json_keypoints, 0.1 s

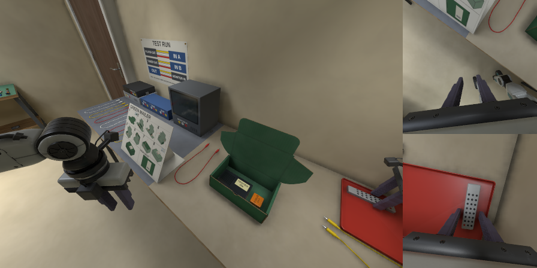R 280 -769 25, 2 -3 -100, 66 -75 4, 56. L 375 184 162, 0 0 -100, -13 -99 0, 40. Base. Camera 155 -16 575, 77 -14 -62, -18 -98 0
{"right": {"points": [276.6, -765.6, 145.3, 254.5, -741.2, 23.9, 304.7, -797.6, 26.9]}, "left": {"points": [375.3, 184.0, 281.8, 371.5, 154.3, 161.8, 379.4, 214.1, 161.9]}, "base": [0.0, 0.0, 0.000]}

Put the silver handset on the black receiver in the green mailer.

{"right": {"points": [276.7, -765.3, 138.8, 254.7, -741.1, 17.3, 304.9, -797.5, 20.5]}, "left": {"points": [375.3, 184.0, 281.9, 371.5, 154.3, 161.8, 379.4, 214.2, 162.0]}}
